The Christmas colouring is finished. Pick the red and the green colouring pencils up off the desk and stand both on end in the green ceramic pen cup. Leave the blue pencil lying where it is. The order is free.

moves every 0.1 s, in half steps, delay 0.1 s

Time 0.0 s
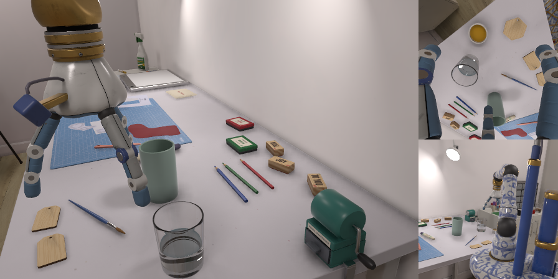C522 R460549343500600500425500566142t500418647i571541647m429541647e381471359

hold
R505502507t500506500i495497500m505497500
R513504516501500497500t500512500i490494500m510494500
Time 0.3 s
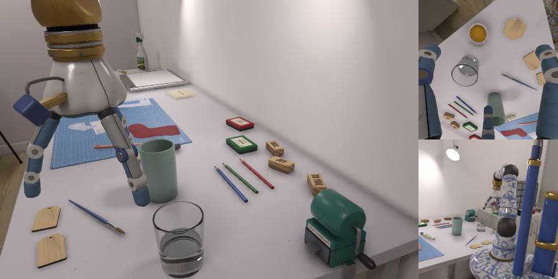C522 R460549343500600500425500566142t500418647i571541647m429541647e381471359

R522506530500498496500t500511500i490494500m510494500
R530510540500498496500t500509499i491495499m509495499
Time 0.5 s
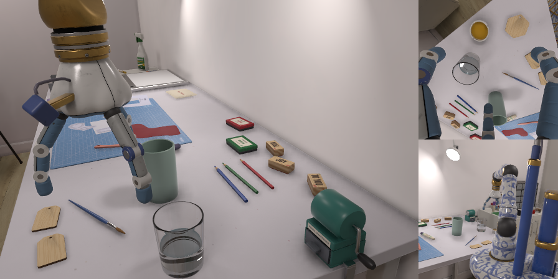C522 R462549345501600500425501566130t500427647i563536647m437536647e382471359

R535512546502498495500t500506500i491495500m509495500
R539514551503498492500t500505500i490495500m510495500
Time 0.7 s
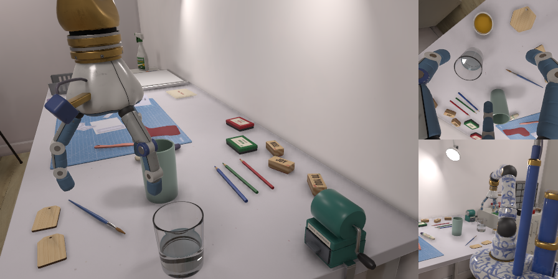C522 R465551350503600500424502565118t500432647i558533647m442533647e383472360

R540516553502498493500t500506500i490494500m510494500
R543516554502498493500t500507500i490494500m510494500
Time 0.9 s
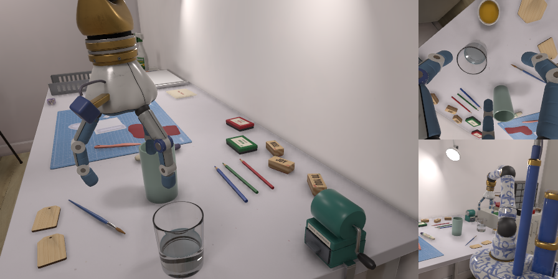C522 R470552356505600502424503565107t500435647i552530647m448530647e386474361

R543518554503498492500t500508500i490494500m510494500
R540518553503498492500t500508500i490494500m510494500
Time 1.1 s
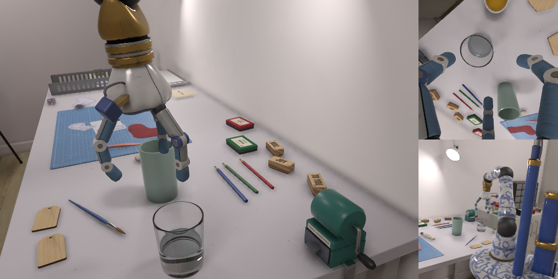C522 R473554360507600502423504564098t500439647i548527647m452527647e389475363

R540520553502498493500t500508500i490494500m510494500
R542520552502498493500t500508500i490494500m510494500
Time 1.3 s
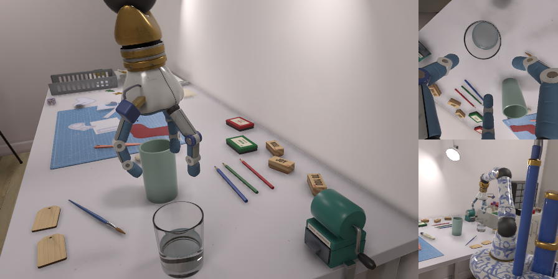C522 R479556367510599503423505564082t500445647i540523647m460523647e392477364

R540520553503498492500t500508500i489494500m511494500
R540522553503496492500t500510500i489494500m511494500
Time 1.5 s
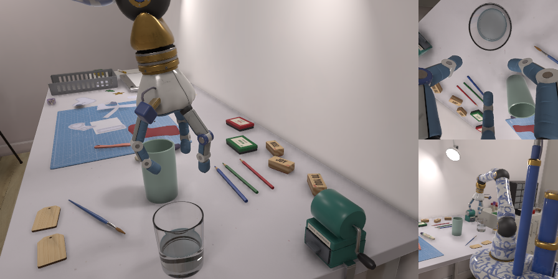C522 R483558373512599504423507563070t500450647i534520647m466520647e395480366

R540522553503496492500t500512500i489494500m511494500
R542524552503498492500t500512500i489494500m511494500
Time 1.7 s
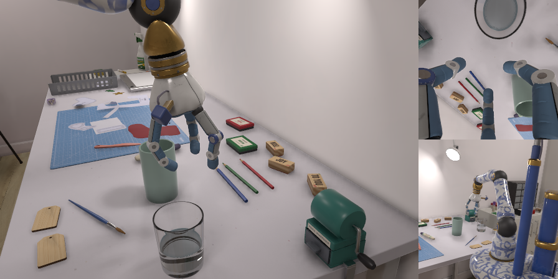C522 R487561379514599505422508562056t500456647i528516647m472516647e398482368

R539524551503498492500t500512500i489493500m511493500
R538526549503498492500t500513500i495497500m505497500
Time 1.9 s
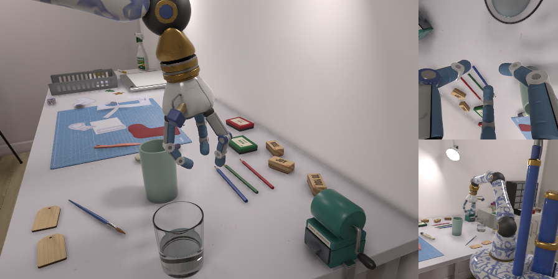C522 R492563385517598507422509562041t500464647i522513647m478513647e401485370

R538528549502498493500t500513500i495497500m505497500
R541530551503498492500t500513500
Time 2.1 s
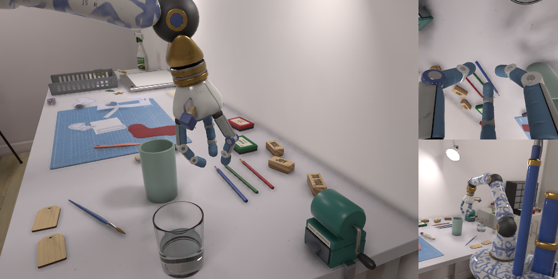C522 R496566390519598508421510561030t500472647i518510647m482510647e404489372

R540532549503498492500t500503498i493496497m507496497
R537534546503498492500t500510495i484490491m517491491
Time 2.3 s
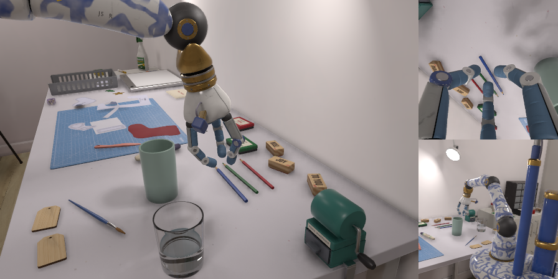C522 R499569395521597508421511561024t500478647i516509647m484509647e408493375

R538536548503498492500t500502499i498499499m502499499
R537538546503498492500t500509498i493496497m507496497
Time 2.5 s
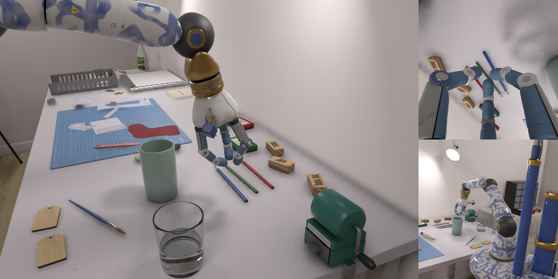C522 R505574401523597510421513560006t500483644i507504643m493504643e411497377

R536542542503498492500t500512495i488494492m512493492
R535544540503498492500t500497502i506504503m494504503
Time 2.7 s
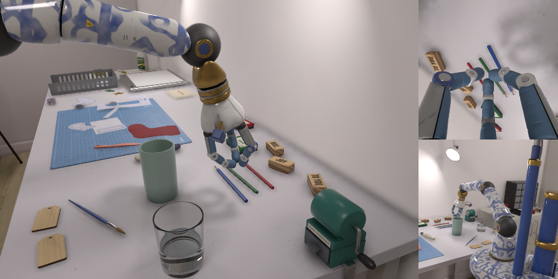C522 R509578406526596511421514560004t500487644i507504643m493504643e413503380

R531546535503498492500t500494504m491506504
R527544530503498492500
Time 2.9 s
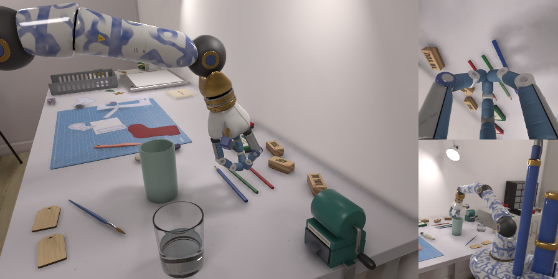C522 R512583410528595512421515559005t500487644i508504643m492504644e416508382

R522540524503498492500
R517534517502498495500
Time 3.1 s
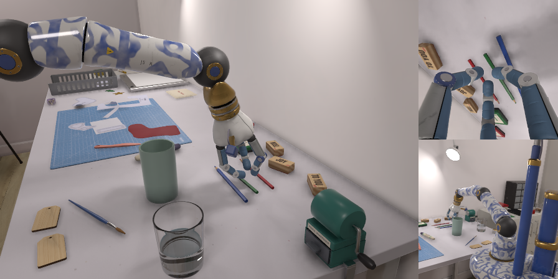C522 R514586412529595513421516559015t500483646i513507646m487507646e418513384

R513526512503498497500
R507518508
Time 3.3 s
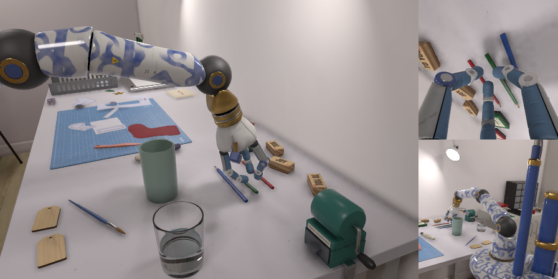C522 R517591415531594515420517558017t500483647i514508646m485508646e419517385

R503510503501500497500
hold
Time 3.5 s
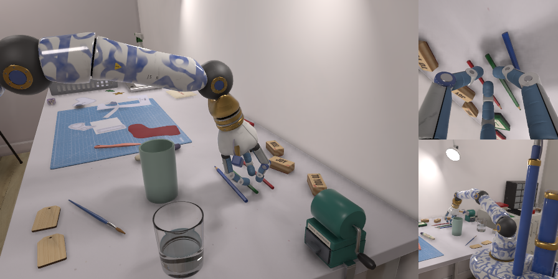C522 R517593415532594516420517558017t500483647i514508646m485508646e420519386

hold
hold
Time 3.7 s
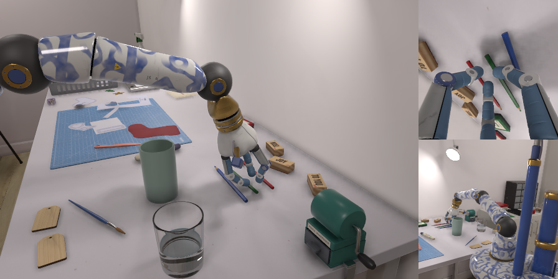C522 R517593415532593516421518558018t500483647i514508646m485508646e420519386

hold
R502506499499500503500
R502512499
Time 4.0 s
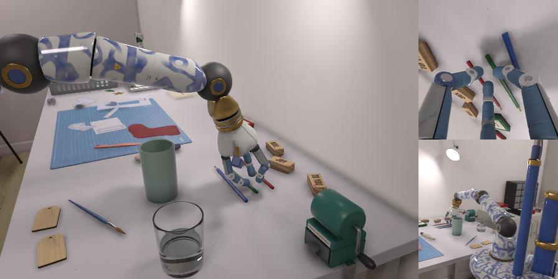C522 R517593415532593516421518558018t500483647i514508646m485508646e420519386

R502514499499500503500
R502508499
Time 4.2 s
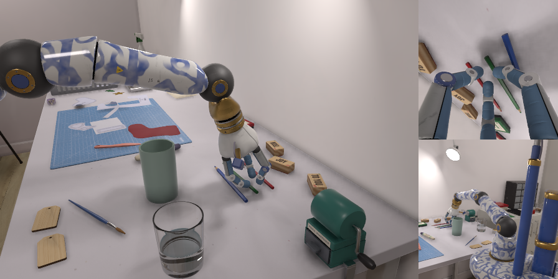C522 R518594415531594515420517558018t500483647i514508646m485508646e420521386

R508504503500498496500
R510500505503496492500
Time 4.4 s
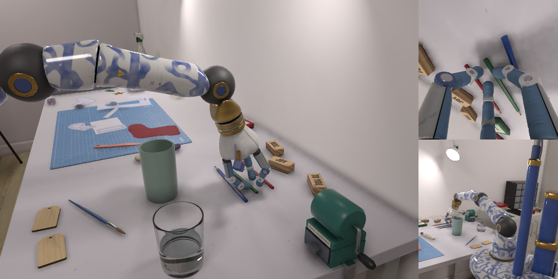C522 R518595415531594515420517558018t500483647i514508646m485508646e421523387

R507502502506494489500
R502506499506492489500
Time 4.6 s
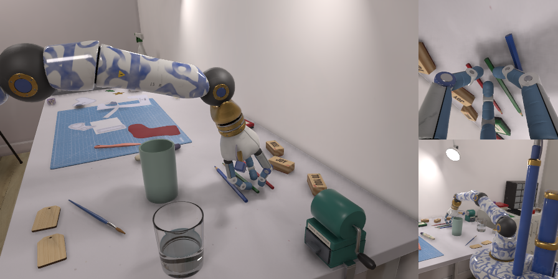C522 R519596416533593516420518557018t500483647i514508646m485508646e421522386

hold
R498500501501498497500
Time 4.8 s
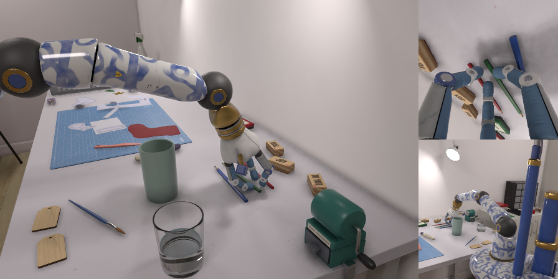C522 R519596416536591519419520555017t500483647i514508646m485508646e420519384

hold
Ri501501501
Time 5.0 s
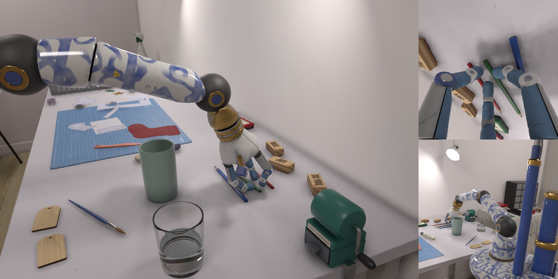C522 R519596416537591520419521555017t500483647i514508646m485508646e420518383

Rt500503500i499499501m502499501
R502502499t500506500i496498501m503498501
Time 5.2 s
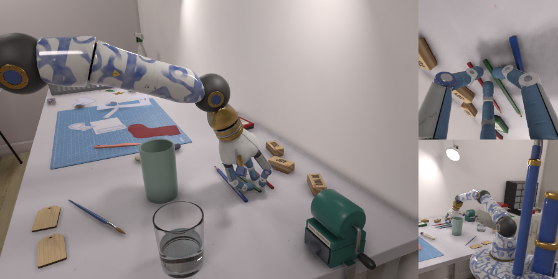C522 R519596416537591520419521555017t500483647i514508646m485508646e420518383

R503504501m504498500
R503506501t500506500i495497500m505497500
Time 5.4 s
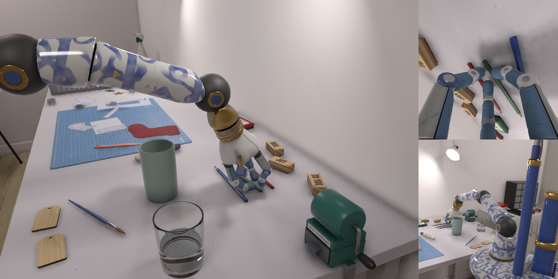C522 R519596416537591520419521555011t500487647i511507647m487507647e420519383

R501506502t500506500i495497500m505497500
Rt500506500m505497500
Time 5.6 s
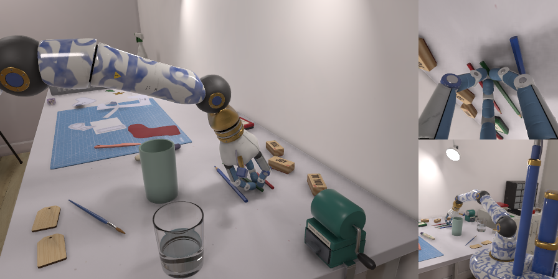C522 R520597416537591520419521555007t500489647i509505646m489506647e420519383

Rt500506499i501500500m506497499
Rt500505498i496497498m504498498
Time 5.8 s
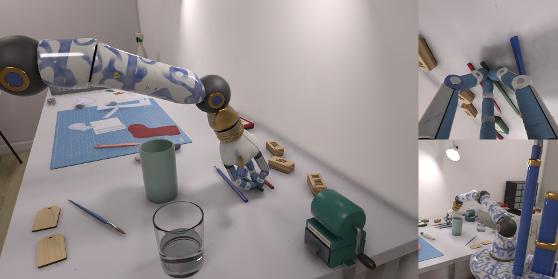C522 R520597416537591520419521555002t500491648i508505647m492504647e420519383

R500506500t500507496i491495495m508496495
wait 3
R500504500
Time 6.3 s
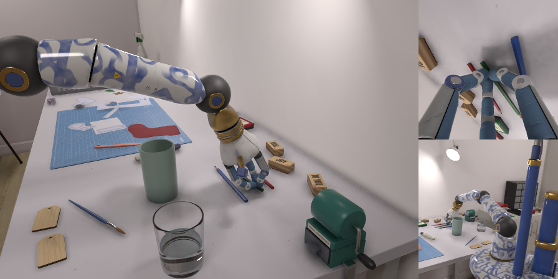C522 R520597416537590520419521554000t500492647i507504647m493503647e420519383

R500498500
R498490501
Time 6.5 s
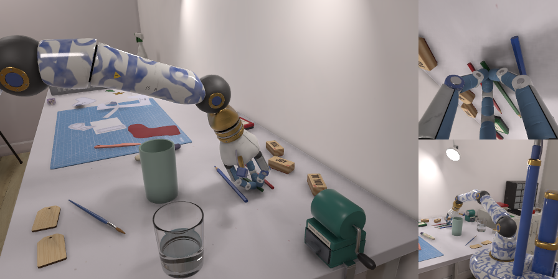C522 R520597416537590520419521554000t500492647i507504647m493502646e420519383

R497476499
R497464497t500507496i491494494m508497495
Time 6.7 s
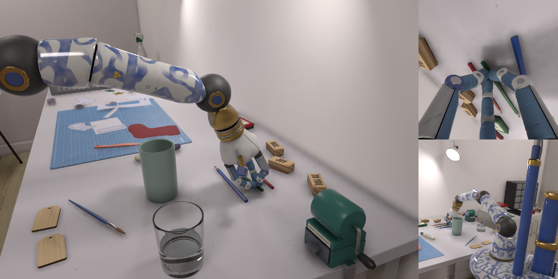C522 R520596416537591520419521554000t500493647i507505647m493503646e420519383

R494456496t500508495i490494493m509496494
R492450497t500509495i489493493m510495494
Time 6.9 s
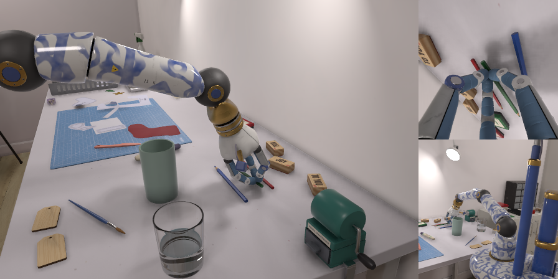C522 R519593416537591520419521555000t500493647i507505647m493503646e419516383

R492452497i488492492m511495493
R495460498t500510495i487492492m512494493
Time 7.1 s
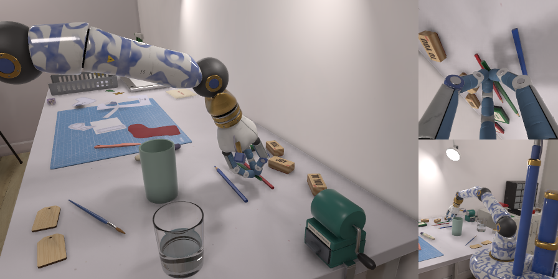C522 R518587415537591520419521555000t500493646i507505647m493503646e418513382

R497476499
hold
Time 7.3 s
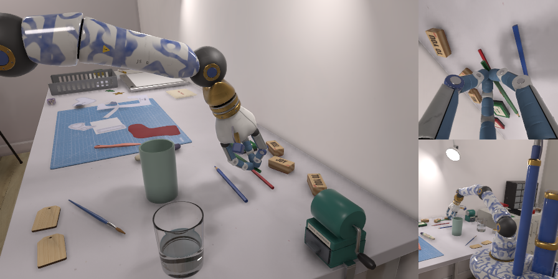C522 R518583415537591520419521555000t500493647i507505647m493503646e417510382

hold
hold
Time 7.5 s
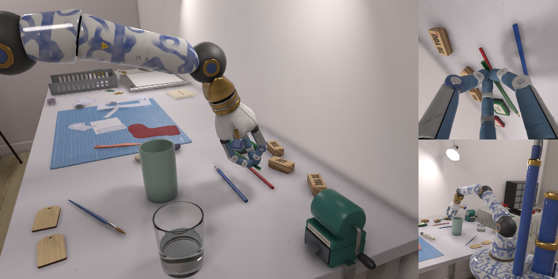C522 R518582415537591520419521555000t500493647i507505647m493503646e417510382

R496490500493500498500
R491478499487500494500
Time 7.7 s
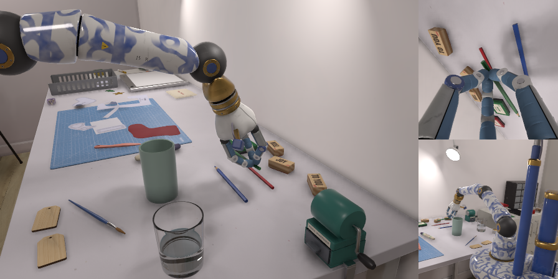C522 R518582415537591520419521554000t500493647i507505647m493503646e417510382

R486462501479500491500
R480452499473500491500
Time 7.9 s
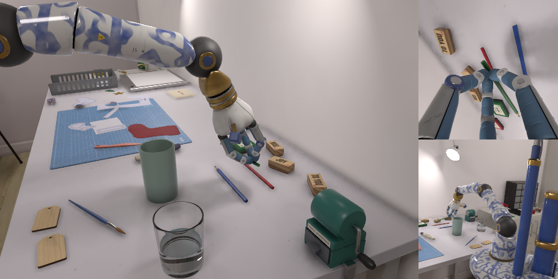C522 R517579415540591515420527553000t500493647i507505647m493503646e415507383

R475442501470498488500t500511494i486491491m513494492
R473438502467498487500t500510495m512494493
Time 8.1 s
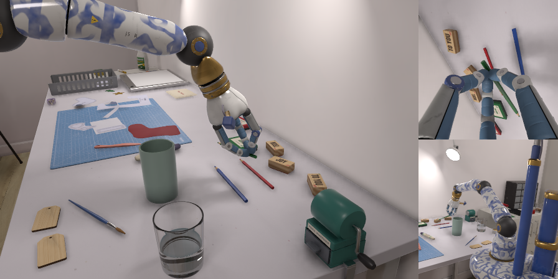C522 R514573415543590505421535549000t500493647i507505647m493503646e412502387

R469434503465500488500t500511493i485491490m514493491
R467434504465500488500t500513493i483490489m515493490
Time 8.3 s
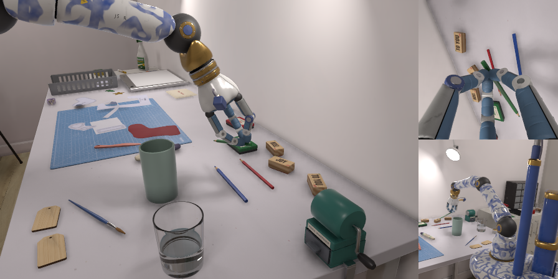C522 R512566414548588495422545544000t500493647i507505647m493503646e407495391

R465434505465500488500t500514492i482489487m517492488
R464436506465500488500
